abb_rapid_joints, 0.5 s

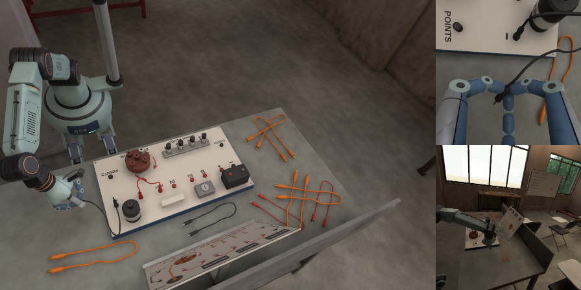R joints 14 30 69 26 71 3, 588 -41 95, 10 36 -93, 91 -41 -7, 9, tips 0 -15 132, 9 5 131, -10 6 131. Torso joints 128. Base. Camera 1153 115 1047, -52 32 -79, 40 91 10
MoveAbsJ [13.5,29.8,68.6,26.3,71.4,3.2], vmax, fine, tool0;
g_MoveTo 9.2;
Set_thumb [0.0,-15.3,131.5];
Set_index [9.0,5.3,130.9];
Set_middle [-10.2,6.3,131.1];
Set_torso [128.3];
Set_base [0.0,0.0,0.0];

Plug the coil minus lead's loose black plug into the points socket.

MoveAbsJ [17.4,22.0,98.4,65.8,72.4,-40.4], vmax, fine, tool0;
g_MoveTo 0.0;
Set_thumb [0.0,-8.2,127.4];
Set_index [7.2,0.4,128.3];
Set_middle [-7.4,0.4,127.4];
Set_base [0.0,0.2,0.0];
